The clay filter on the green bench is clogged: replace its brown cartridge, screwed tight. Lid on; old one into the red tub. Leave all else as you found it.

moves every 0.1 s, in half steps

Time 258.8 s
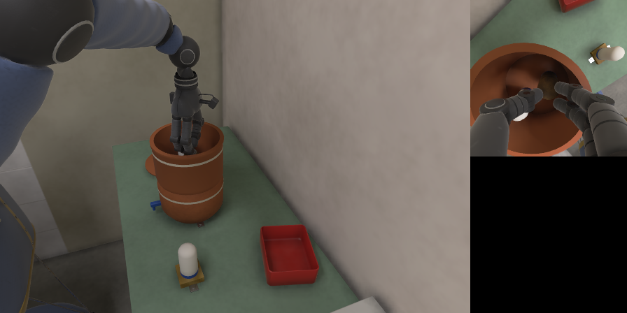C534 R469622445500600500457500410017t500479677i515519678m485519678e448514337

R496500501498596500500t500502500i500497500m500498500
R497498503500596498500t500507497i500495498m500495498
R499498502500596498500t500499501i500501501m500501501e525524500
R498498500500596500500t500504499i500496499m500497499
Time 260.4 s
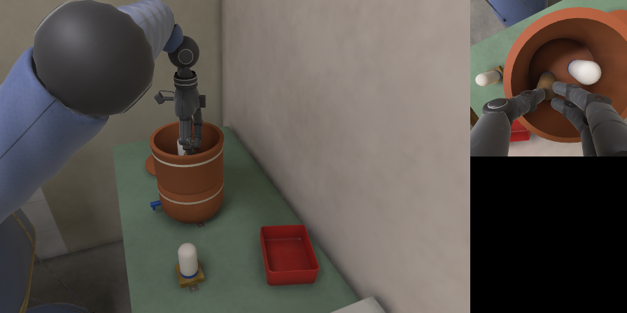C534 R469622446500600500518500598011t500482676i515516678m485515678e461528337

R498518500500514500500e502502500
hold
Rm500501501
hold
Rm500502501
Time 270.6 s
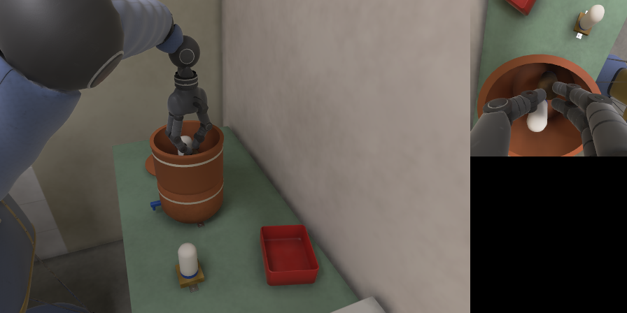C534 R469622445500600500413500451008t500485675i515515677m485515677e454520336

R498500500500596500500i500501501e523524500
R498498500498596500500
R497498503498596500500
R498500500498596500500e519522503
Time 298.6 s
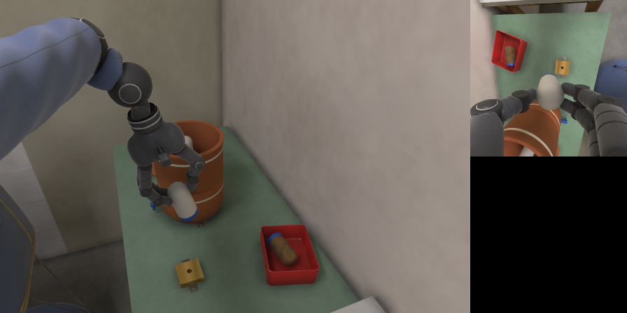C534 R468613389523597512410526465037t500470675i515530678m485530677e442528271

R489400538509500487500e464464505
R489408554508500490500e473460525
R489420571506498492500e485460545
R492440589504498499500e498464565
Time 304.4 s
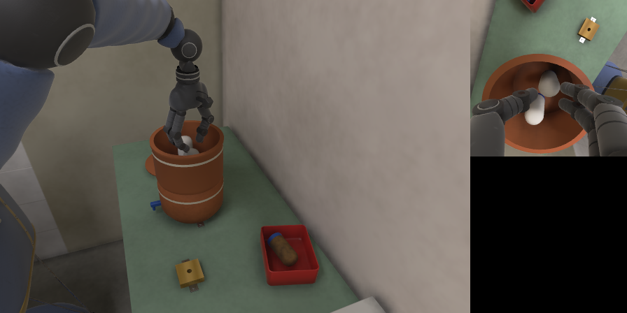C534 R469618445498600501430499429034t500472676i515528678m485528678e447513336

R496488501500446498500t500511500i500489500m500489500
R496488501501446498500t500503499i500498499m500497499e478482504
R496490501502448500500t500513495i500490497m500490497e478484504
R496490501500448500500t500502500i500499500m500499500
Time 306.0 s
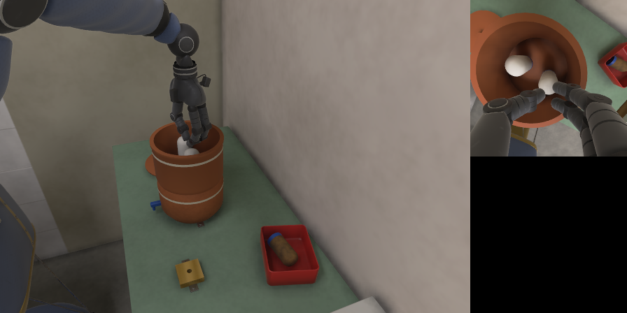C534 R469616445500600500577500436011t500483677i515516678m485516678e437505338

R498516500500454500500
R496514501500462500500
R497516503502476500500
R498520500502488500500
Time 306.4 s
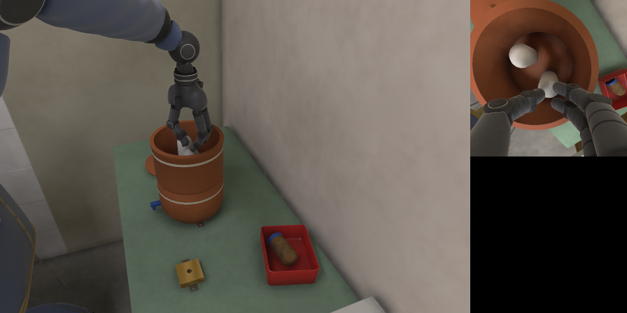C534 R469620445500600501592501460011t500483677i515516678m485516678e436505339

R498522500
R496520501
R496512501
hold
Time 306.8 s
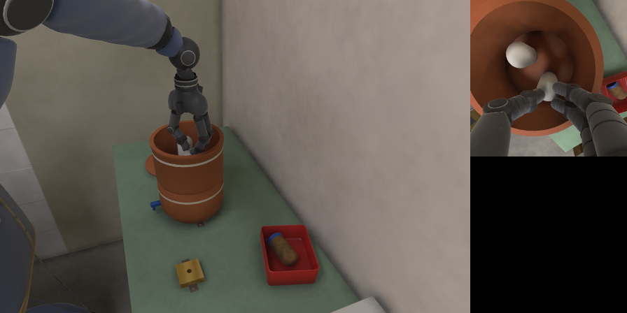C534 R469623445500600501593500462011t500483677i515516677m485516677e438506339

R496510501498500500500
Rm500501501
R496510501500506502500
R496510501500542502500i500501501e520516497
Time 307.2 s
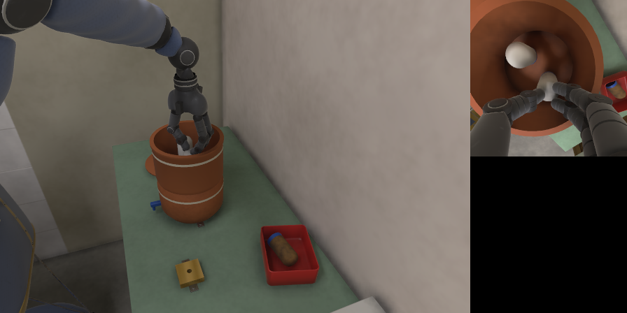C534 R469623445501600501592500461011t500482677i515515677m485516677e438506339

R496510501499580502500e532524498
R496510501499596502500m500501502e542532493
R496510501500600502500i500502502e541534492
R496510501500600502500e539534492
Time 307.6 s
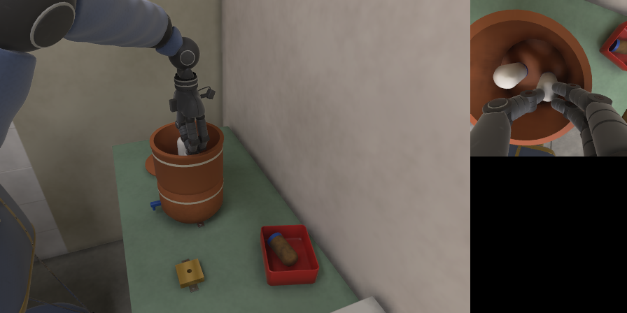C534 R469623445500600500548500412011t500482677i515515677m485516677e443511338

R497510503500600502500i500503502m500502502e540534494
R497510503500600502500e540534494
R495510503500600500500i500504502e540534494
R496512501500600500500e538534494
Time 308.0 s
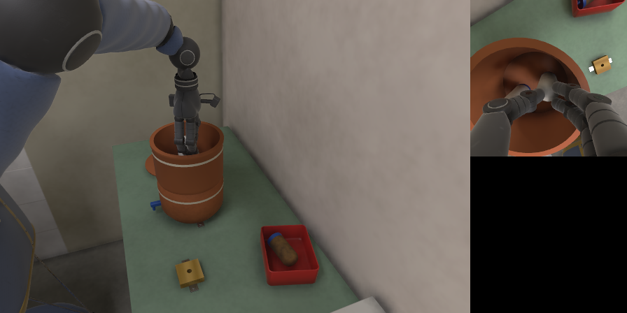C534 R469623445500600500475500403011t500482677i515515678m485516678e450516337

R497512503500600500500e536532495
R497510503500600500500i500504502e534532495
R499510502500600500500e531532494
R499510502500598500500e531532494
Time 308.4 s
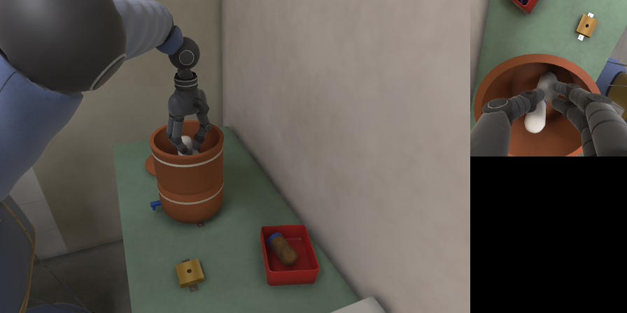C534 R469623445500600500415500447011t500482677i515515678m485516678e455521337

R497510503500596500500i500504502e530530494
R496510501500596500500e528530495
R496510501500596498500e526528497
R498510500500596498500i500505502m500503502e525528500
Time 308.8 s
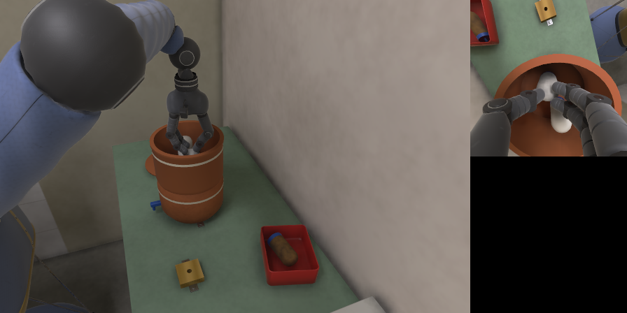C534 R469623445500600500401500516011t500482677i515515678m485515678e460526336

R499510502500594500500e523528500
R498510500498592500500e521526501
R498510500498590500500e505506503
R498510500498590499500m500504502e495494503
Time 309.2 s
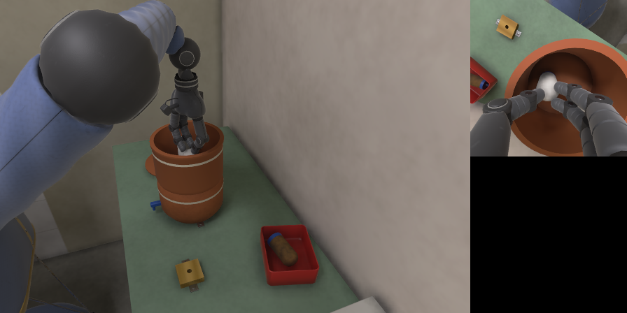C534 R469623445499600501434499576013t500482677i515519680m485515678e462529336

R498510500498594499500i500498499e505506503
R498510500498594500500i500497499m500504502e517518502
R498510499499592502500e505504503
R498508499498588500500t500501499i500498499e495494503
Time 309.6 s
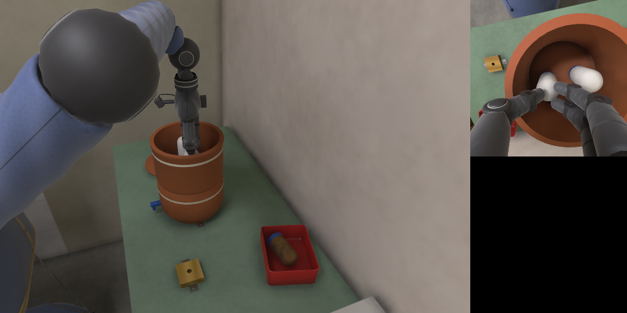C534 R469623445500600501498499600012t500482677i515518679m485515678e462528336

R496508501498558500500m500504502e499500504
R498508500498522500500i500498499m500504502
R498508499t500501500
Rm500505502
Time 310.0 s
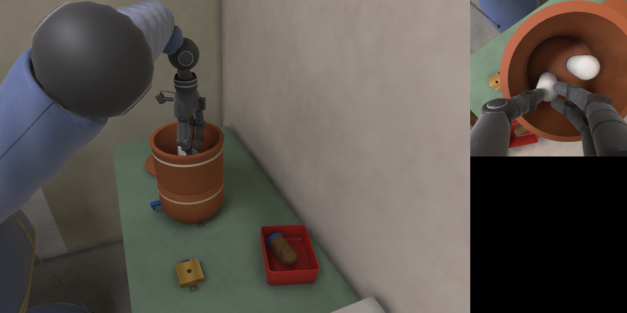C534 R469623445501600501524499597012t500482676i515517678m485516678e461527336

Rt500498500i500502499m500508502
R498500500t500496500i500503499m500509502e497498503
R498490500i500503500m500509503e484482502
R496486501498470500500m500505501e469466502
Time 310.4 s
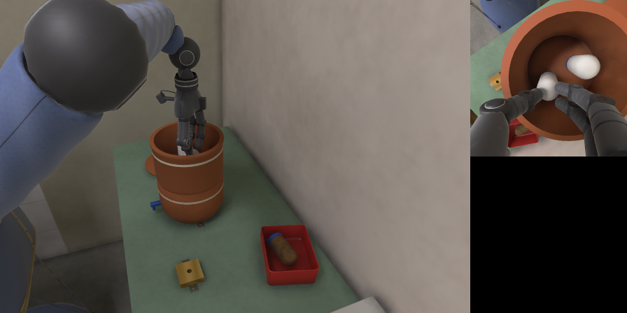C534 R469622445500600500521500598020t500479676i515520678m485524680e459526336

R496488501500432500500m500498499e469466502
R496494501500412500500m500496498e477476500
R498498500500406500500i500499500m500496499
R498500500500404500500e480480501
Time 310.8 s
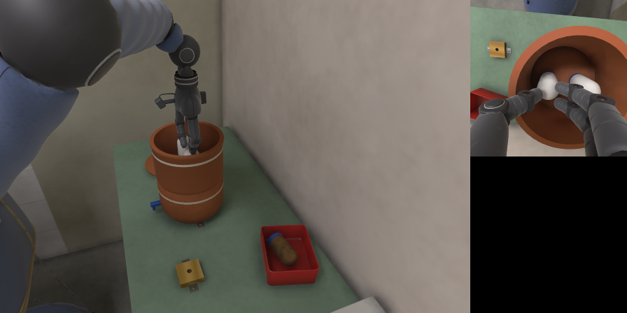C534 R469622445499600500455500589019t500479676i515520678m485521678e453519336

R498500500502402500500
R496496501501402498500
R498496500500408498500
R497496503500414500500
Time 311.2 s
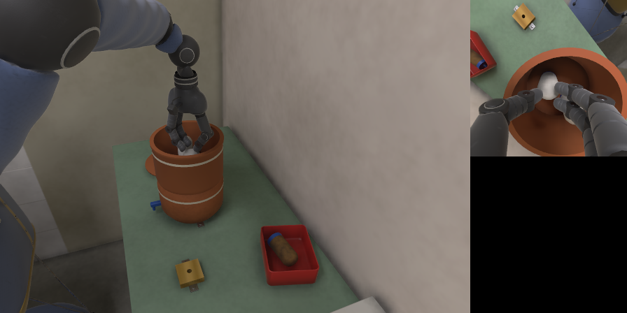C534 R469621445500600500407500537019t500479676i515519678m485520678e448514337

R496498501500414500500m500499500
R498500500502408500500t500507498i500495498m500494498
R498498500502404500500t500504500i500497500m500496500
R498496500501402498500t500509497i500493498m500492497e471478507
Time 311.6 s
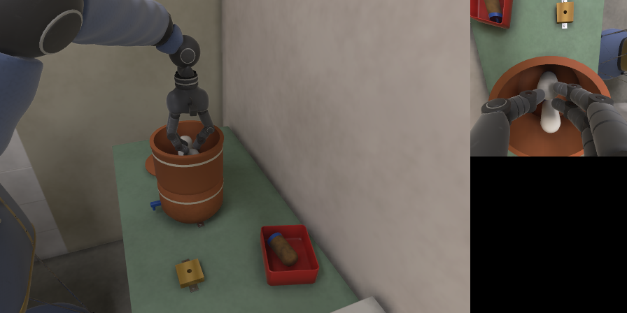C534 R469622445500600501405500467011t500483676i515516677m485516678e444511337

R496498501500402498500t500500501i500500501m500500501
R496498501500402500500t500507498i500495498m500494498e469478510
R498498500500402500500t500496502i500502501m500502501
R498498500502402500500t500497502m500502501
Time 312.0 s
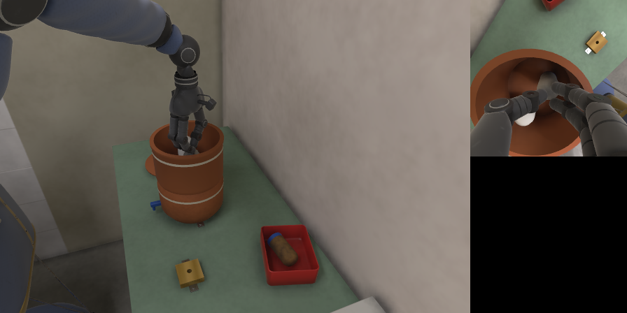C534 R469622445500600500454500411005t500486675i515514677m485513677e436505340

R496498501502402500500t500496502e469478510
R498498500502402500500
R497496503500400500500
R498496500500398498500e461480518
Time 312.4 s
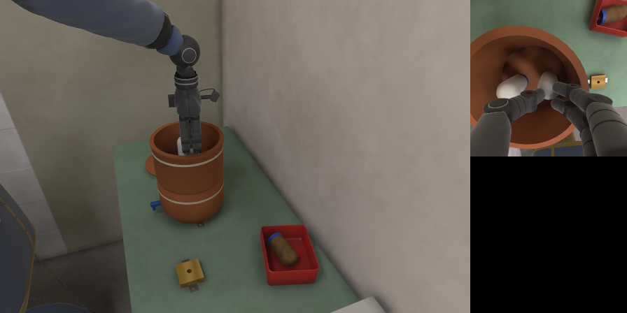C534 R469622445500600500528500404010t500483677i515516678m485516678e429500342

R498498500501396498500
R498498500502396500500e463480516
R498498500500398500500
R498502500500414500500
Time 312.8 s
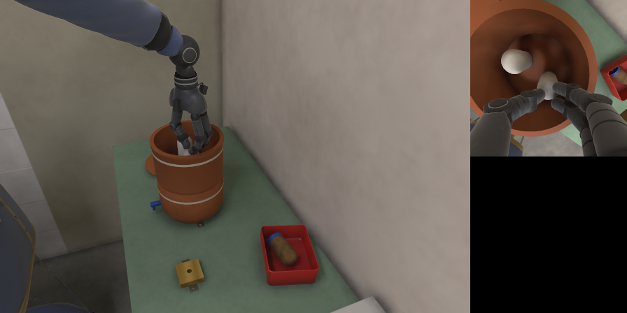C534 R469622445500600500587500451010t500483677i515516678m485516678e419495346

R496514501500454500500e507506504
R498518500500504500500e530516494
R498512500500556500500e540520488
R496512501500590500500e549524483
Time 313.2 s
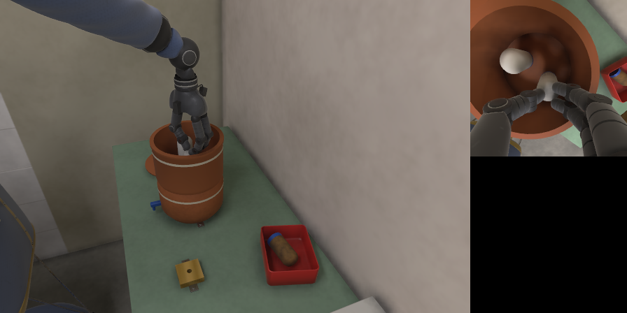C534 R469623445500600500579500438010t500483677i515515677m485515677e422497346

R496512501500604502500i500502501m500501501e551528483
R496512501500606502500
R496512501500604500500i500502502
R497512503500602500500m500502502
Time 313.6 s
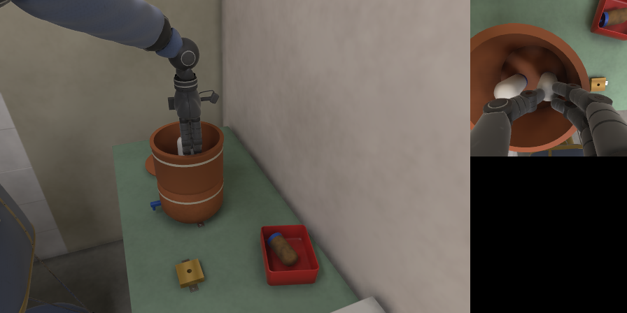C534 R469623445501600501512500401010t500483677i515515677m485515677e430501342

R499512502500600502500i500503502e545530491
R499512502500600502500i500503502
R497512503500602500500
R496512501500602500500
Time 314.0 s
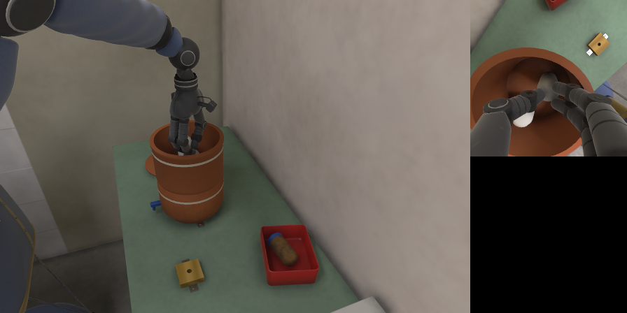C534 R469623445500600500441500419010t500483677i515515677m485515678e438507339

R496512501500600500500i500504503m500502502e541532490
R499512502500600500500e537530493
R497512503500602500500e540532494
R499512502500602500500i500505503m500503502e539534492
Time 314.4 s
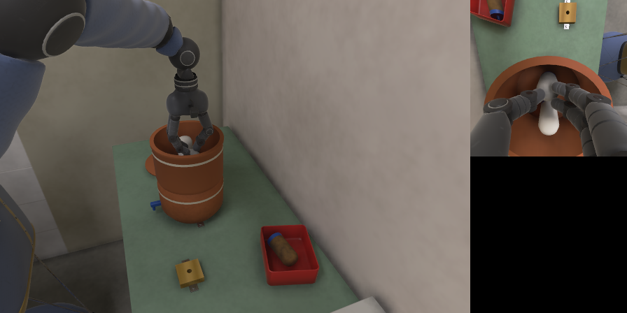C534 R469623445500600500402500482009t500483677i515514678m485515678e445512338

R498512500500600500500e539534492
R498512500500600500500i500506502e538532494
R499512502500602498500e534532497
R499512502498602499500i500507502m500504501e532532498
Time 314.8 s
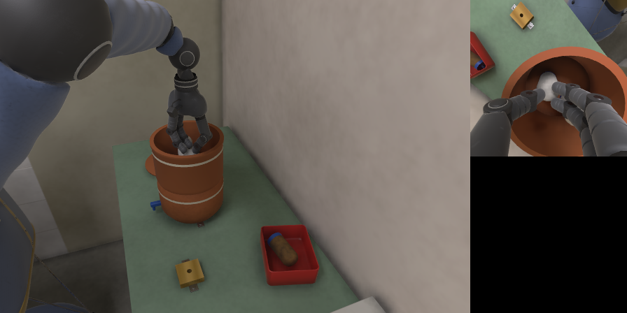C534 R469623445500600501416499554010t500483677i515515678m485515678e451517336

R498512500498602500500e532532498
R498512500498600500500e531530498
R498510500498598500500i500506502m500504502e529530501
R496510501498596500500t500499500m500504502e527528501
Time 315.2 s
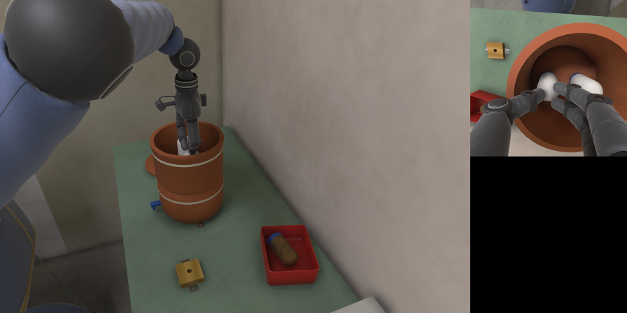C534 R469623445500600501475499597011t500483677i515518678m485516678e457523336

R496510501498596500500e527528501
R496510501498588500500i500501501e525528502
R498510500498554500500i500496499m500505502
Ri500495498
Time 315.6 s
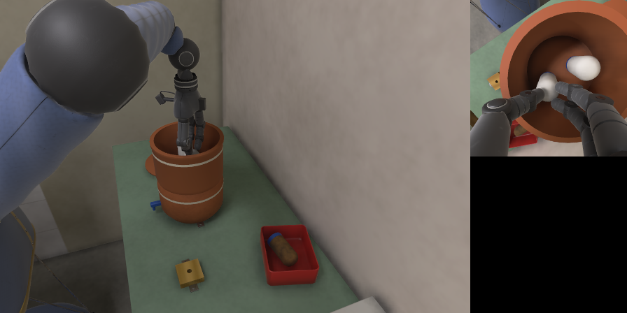C534 R469623446500600501524499597013t500482677i515519679m485515677e460526336

Rm500505503
hold
R498506499t500497500i500502499m500509503
R498498499t500496500m500510503e496494499
R498490499500494500500t500497500m500511503e477474500
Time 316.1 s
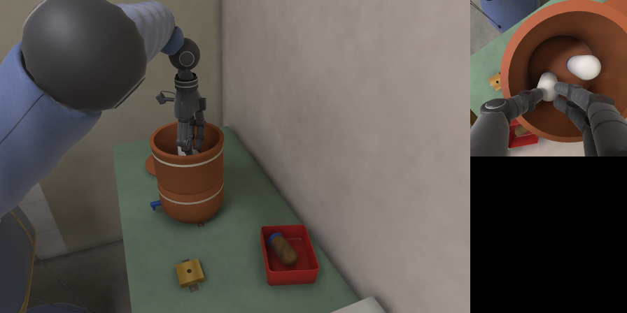C534 R469623445500600500523500597019t500479677i515519678m485522680e459525336

R496488501500460500500t500499500m500505501e467466500
R496490501500426500500m500497499e471470501
R498496500500410500500m500495498e478478504
R498498500500404500500m500495498
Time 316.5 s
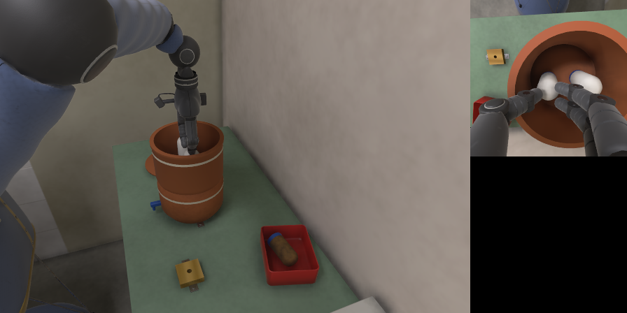C534 R469622445499600500467500594020t500478677i515520678m485521679e452518336

R498498500501406498500e480482501
R498498500501412498500e492492500
R496498501500416500500
R499498502500412500500
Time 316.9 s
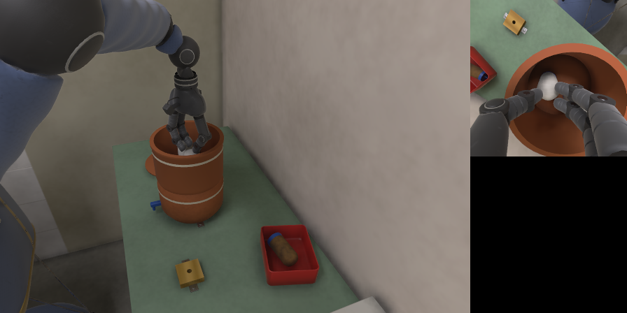C534 R469622445500600500415500553019t500478677i515520678m485520678e449515337

R498498500500404500500t500502500i500499500m500498500e476480504
R496498501500402500500t500502499
R496498501501402498500t500510496i500493498m500492497e472478505
R498498500501402498500t500502499i500499500m500498499
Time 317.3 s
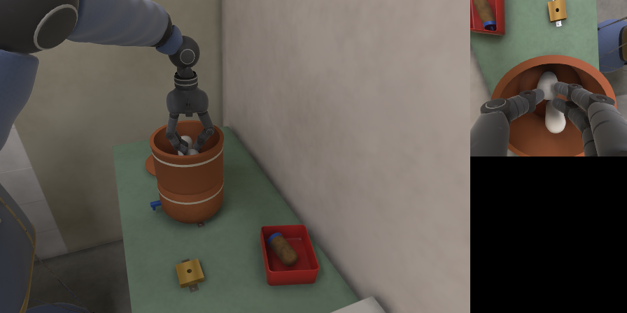C534 R469622445500600500402500480010t500484675i515516677m485516677e443510338

R498496499500402500500t500512496i500492497m500491497e471478507
R498498500500402500500t500497502i500501501m500502501
R499498502502402500500t500508497i500493498m500494498e469478510
R498498500502402500500t500496502i500502501m500502501
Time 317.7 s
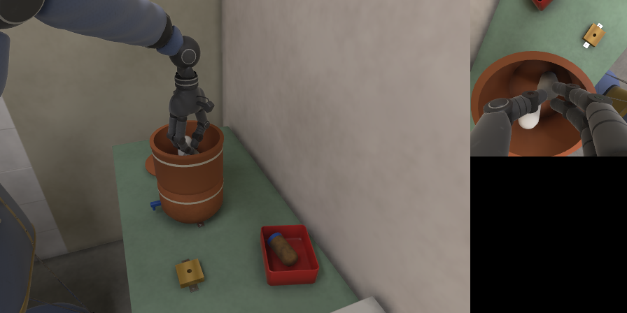C534 R469622445500600500442500418002t500488674i515513676m485512676e436505340

R496496499500402500500t500507498i500495499m500494499
R496498501500402498500t500494503i500504502m500504502
R499498502501400498500m500504502e465478515
R498496500502398500500
